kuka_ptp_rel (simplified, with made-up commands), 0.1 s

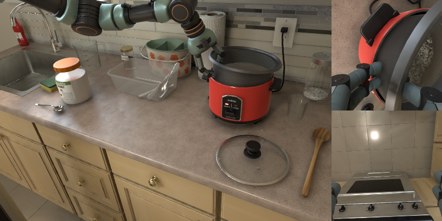R joints 57 0 59 0 -116 -90, 658 -235 289, 0 0 -100, 0 100 0, 126, tips 0 -75 146, 12 74 147, -12 74 147. L joints 16 51 80 35 -78 -142, 540 622 191, 31 28 -91, 63 65 42, 2, tips 0 6 144, 12 -13 148, -12 -13 147. Torso joints 932. Camera 816 -122 580, -45 69 -56, 87 49 -9

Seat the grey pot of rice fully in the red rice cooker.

L: GRIP(0.0)
